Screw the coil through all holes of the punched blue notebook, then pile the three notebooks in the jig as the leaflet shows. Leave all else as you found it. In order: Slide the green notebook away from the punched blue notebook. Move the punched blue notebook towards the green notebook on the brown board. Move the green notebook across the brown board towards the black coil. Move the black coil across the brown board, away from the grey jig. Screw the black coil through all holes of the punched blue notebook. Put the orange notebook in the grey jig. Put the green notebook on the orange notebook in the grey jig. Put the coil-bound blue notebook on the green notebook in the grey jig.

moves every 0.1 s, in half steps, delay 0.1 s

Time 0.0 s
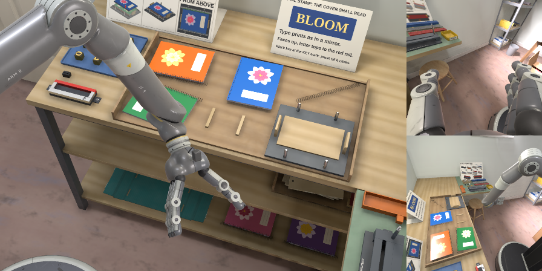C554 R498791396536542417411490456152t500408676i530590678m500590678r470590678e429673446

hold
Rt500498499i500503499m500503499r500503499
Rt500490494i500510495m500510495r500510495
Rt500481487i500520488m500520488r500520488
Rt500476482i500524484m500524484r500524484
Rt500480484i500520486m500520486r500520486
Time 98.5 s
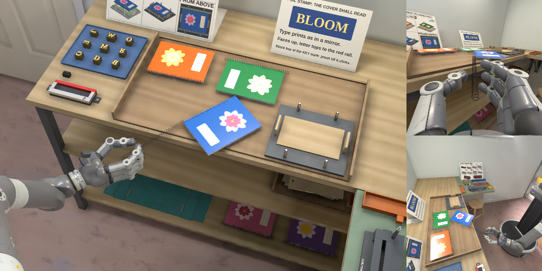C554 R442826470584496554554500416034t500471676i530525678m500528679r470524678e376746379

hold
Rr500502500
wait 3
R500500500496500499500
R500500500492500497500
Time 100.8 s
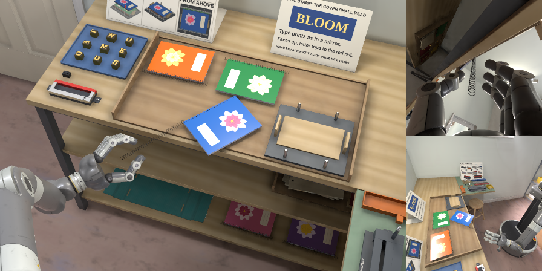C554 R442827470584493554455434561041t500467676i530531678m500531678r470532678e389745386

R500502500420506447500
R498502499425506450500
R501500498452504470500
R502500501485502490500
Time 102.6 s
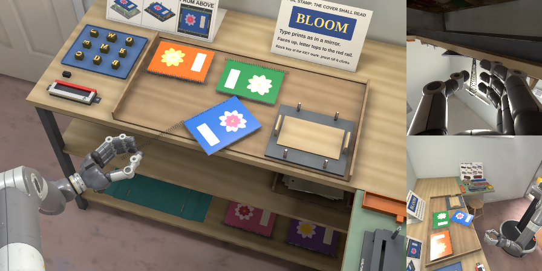C554 R442828470584492554446500584020t500478676i530519678m500522678r470520678e393746387

Rt500505500i500495500m500496500r500494500
Rt500505500i500495500m500496500r500494500
Rt500505500i500495500m500496500r500494500
Rt500505500i500495500m500496500r500494500
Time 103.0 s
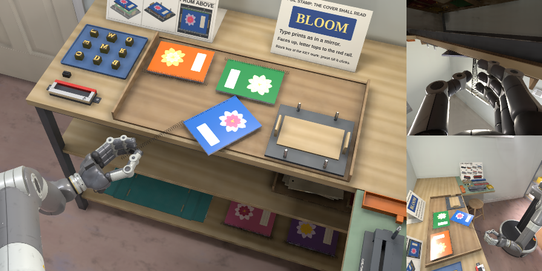C554 R442828470584492554446500584011t500483676i530514678m500518678r470513678e393746387

Rt500499500i500495500m500501500r500494500
Rt500499500i500495500
R500496500508498506500t500504498i500500499m500498499r500499499
R500490500523498516500t500506498i500500499m500496499
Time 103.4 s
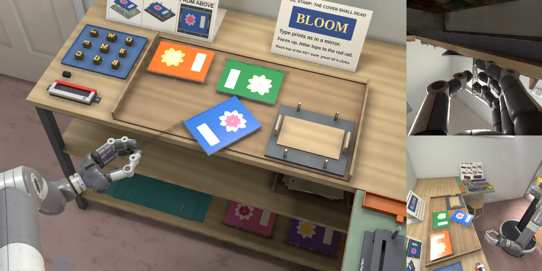C554 R442828470584492554446499584011t500483676i530508678m500518678r470507678e393746387

R502488501544496528500r500500499
R502492501562494541500
R502496501572494547500m500495499
R500496500575494550500
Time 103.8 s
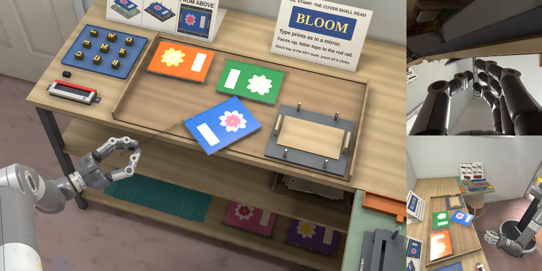C554 R442826470584492554448455573009t500486676i530509677m500518678r470507677e391744387

R500498500575494550500t500503499
R500498500575494550500
R500498500575496550500
R502496501575496550500
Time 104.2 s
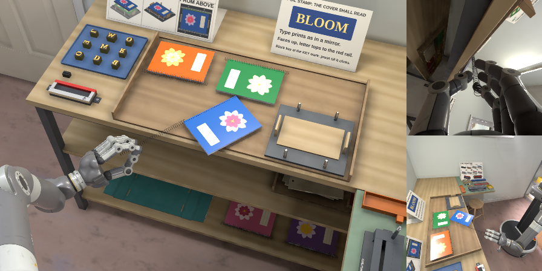C554 R442826470584493554474408530009t500486676i530509677m500518679r470507677e387744385

R500496503574494548500
R500498500574494548500
R500498500575496550500
R500498500575496550500
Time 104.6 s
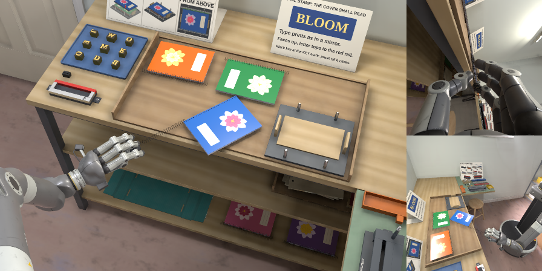C554 R442825471584494554511404473009t500486676i530509677m500518679r470507677e384743384

R502498501575496550500
R502498501575496550500
R500498500575496550500
R500498500575498550500
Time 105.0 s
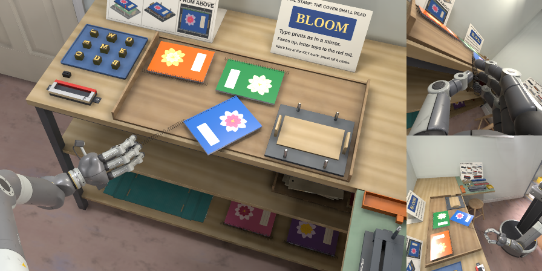C554 R443825471584496554543445428009t500486676i530509677m500518679r470507677e380743382

R500502500566498542500
R502508501551498533500
R500510500532498520500
R499502502514500508500
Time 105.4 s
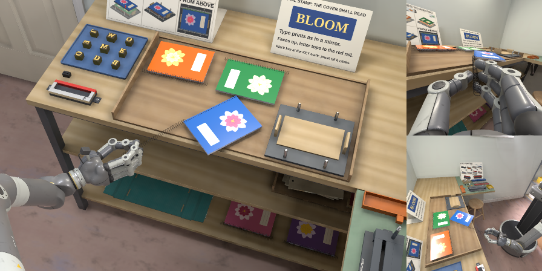C554 R443826471584497554553496416009t500486676i530509677m500518679r470507677e377745380

hold
R501500498500500500500
hold
hold
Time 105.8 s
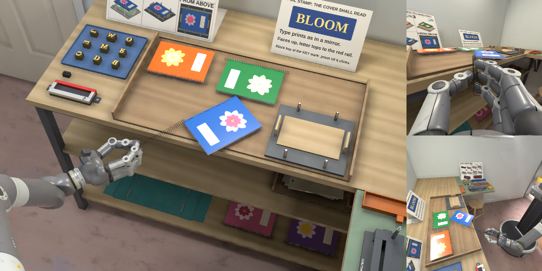C554 R443826471584497553554500416009t500486676i530509677m500518679r470507677e376746379

Rt500501500m500497499
Rt500501500m500499500
Rt500498500i500502500m500502500r500502500
Rt500497500i500503500m500503500r500503500
Rt500496500i500505500m500504500r500505500
Rt500492500i500510501m500507500r500512501
Rt500485500i500518501m500514500r500519501
Rt500485500i500518501r500519501
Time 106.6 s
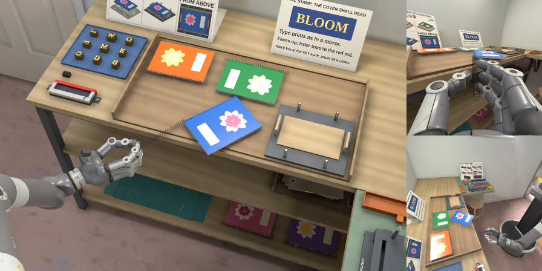C554 R443826471584497554554500416017t500481676i530514677m500522679r470512677e376746379

Rm500506499r500513500
hold
hold
hold
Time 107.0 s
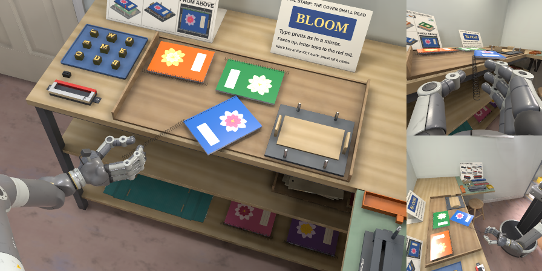C554 R443826471584497554554500416041t500467676i530531678m500532678r470531678e376746379

Rr500501500
R500500500498500499500
R500500500497500498500
R500500500495500496500
R500500500491500495500
R500500500485502490500
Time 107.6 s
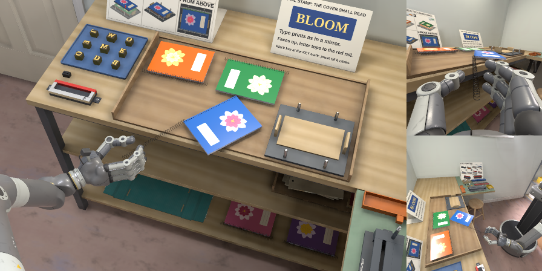C554 R443826471584496554554497416042t500467676i530532678m500532678r470532678e377746379

R500500500465502477500
R500502500437502460500
R500500500420504449500
R500502500415504446500
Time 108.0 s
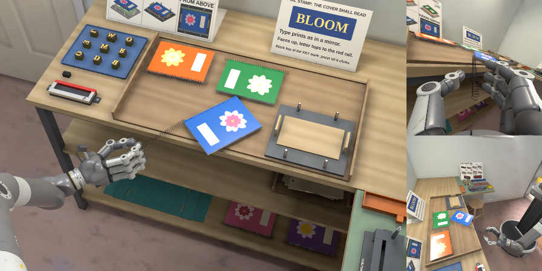C554 R442826471584496553549464420042t500467676i530532678m500532678r470532678e379746381

R500502500415504446500
R500502500415504446500
R500502500415504446500
R501502498415504446500
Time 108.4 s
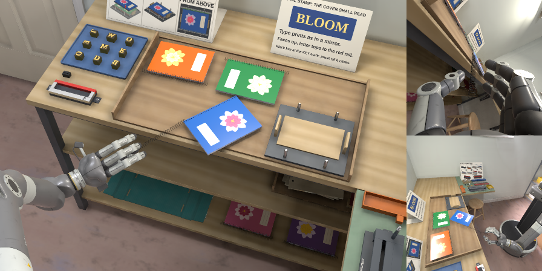C554 R442827471585495553518409463042t500467676i530532678m500532678r470532678e384745383

R498502499417506447500e527498511
R500502500417506447500
R500502500415506446500
R500502500417506447500
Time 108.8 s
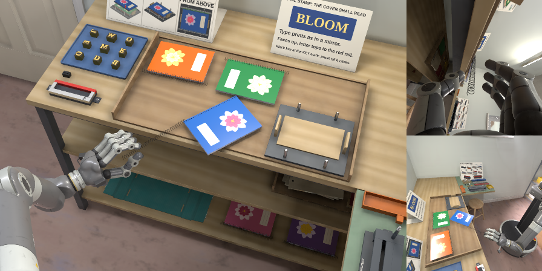C554 R442827471584494553477406526042t500467676i530532678m500532678r470532678e389745386

R500502500419506448500
R501502498419506448500
R500502497419506448500
R500500500420506449500
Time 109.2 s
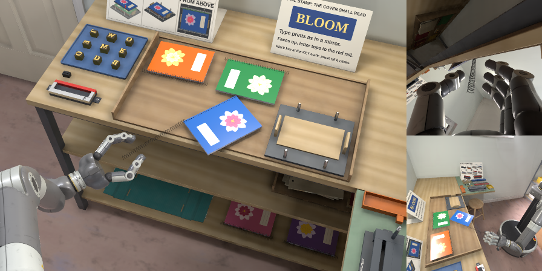C554 R442828471584493553450456574042t500467676i530532678m500532678r470532678e393746387

R500502500420506449500
R500502500437506457500
R500500500469504478500
hold
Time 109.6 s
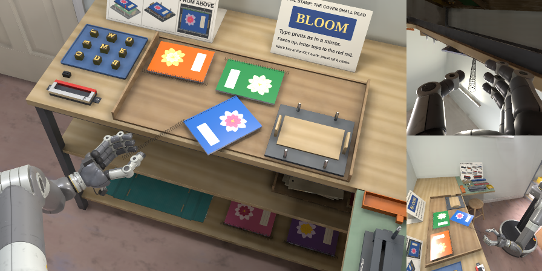C554 R442828470584492553449522583042t500467676i530532678m500532678r470532678e396747388

hold
R500500500500498500500
hold
hold
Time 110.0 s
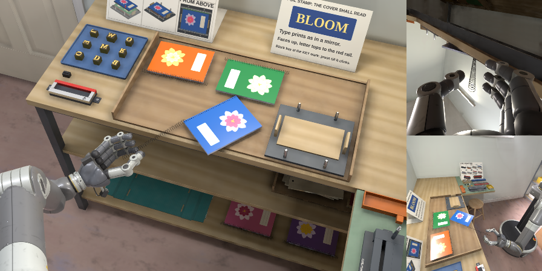C554 R442828471584492554450526583042t500467676i530532678m500532678r470532678e396747388

Rt500506500i500494500m500496500r500495500
hold
Rm500496500r500495500
Rt500506500i500494500m500496500r500495500
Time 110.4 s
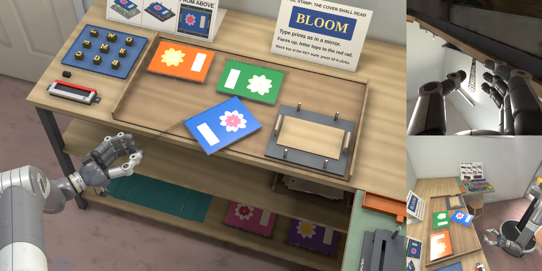C554 R442828471584492554450526582035t500471676i530527678m500529678r470528678e396747388

Rt500506500i500494500m500496500r500495500
Rt500506500i500494500m500496500r500495500
Rt500506500i500494500m500496500r500495500
Rt500506500i500494500m500496500r500495500
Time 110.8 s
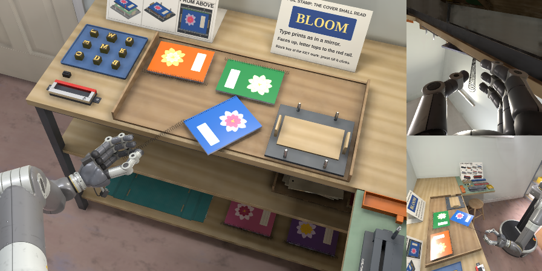C554 R442828471584492554450526582024t500477676i530521678m500525678r470522678e396747388

Rt500506500i500494500m500496500r500495500
Rt500506500i500494500m500496501r500495500
Rt500506500i500494500m500496501r500495500
Rt500506500i500494500m500495500r500495500
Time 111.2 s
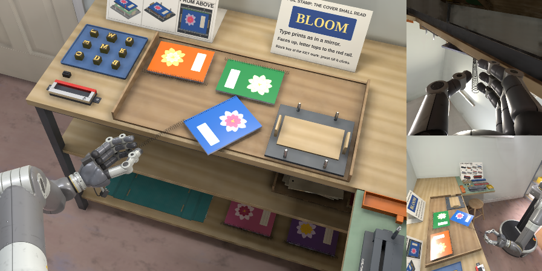C554 R442828471584492554450526582013t500483676i530514679m500520678r470517678e396747388

Rt500506500i500494500m500494500r500495500
Rt500500499m500498500r500495500
Rm500499499r500495500
Rr500495500
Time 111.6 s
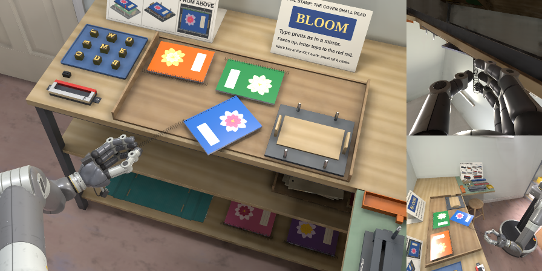C554 R442828471584492554450526582010t500486677i530508679m500519679r470511678e396747388

R501498498508500506500t500506498i500498499m500495498r500499499
R500492500523498516500t500508498i500498499
R499488502542496528500i500498499
R502490501561496538500t500506499
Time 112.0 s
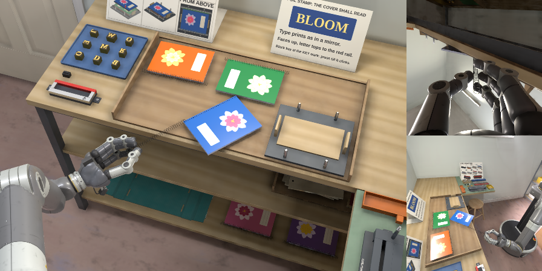C554 R442827471584492554447511584008t500487676i530506678m500519679r470509677e395746388

R502494501574496546500
R500498500577494551500t500504499
R500498500577494551500
R502498501578494549500
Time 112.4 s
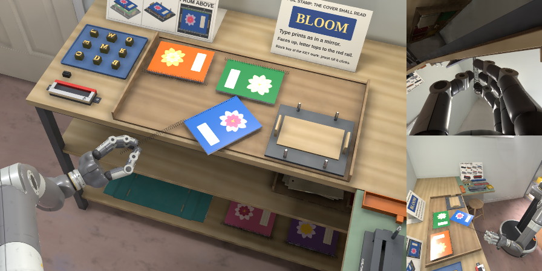C554 R442826471584493553451448570008t500488676i530506678m500520679r470509677e392744387

R500498503578494549500
R499498502578494549500
R500496500578496549500
R502498501577496551500
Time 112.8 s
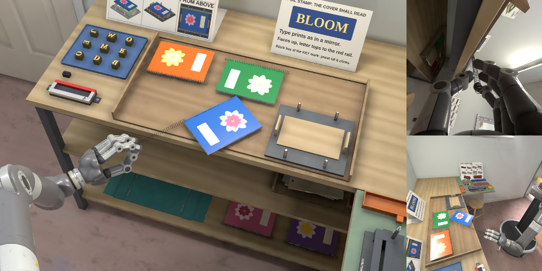C554 R442825471584494553479405522008t500488676i530506678m500520679r470509677e389744386

R502498501578496549500
R500498500578496549500
R499498502577494548500
R502498501577496548500
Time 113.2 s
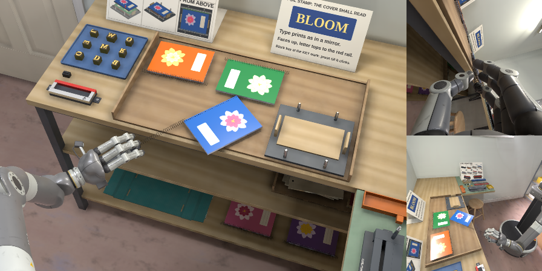C554 R442825472585495553517408464008t500488676i530506678m500520679r470509677e385744384

R502498501578496549500
R500496503578496549500
R500498500578498549500
R500498500578498549500
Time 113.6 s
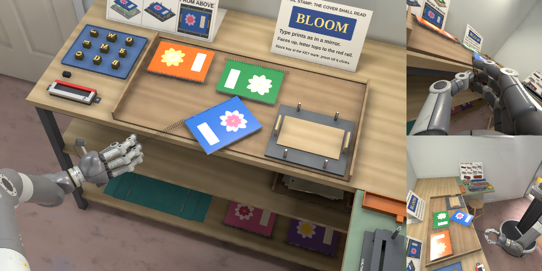C554 R442824472585496553546457423008t500488676i530506678m500520679r470509677e381744382

R502498501578498549500
R499500502578498549500
R499502502570498543500
R500506500555498534500
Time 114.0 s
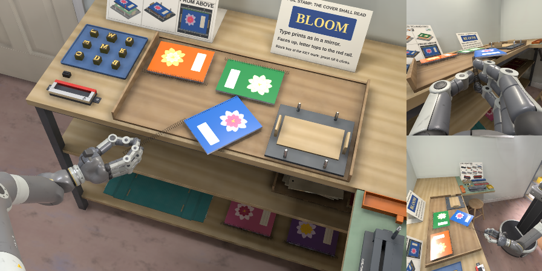C554 R443824472585497552551525418008t500488676i530506678m500520679r470509677e377745380

R500508500537498521500
R500506500515500510500
hold
R500498500500500500500
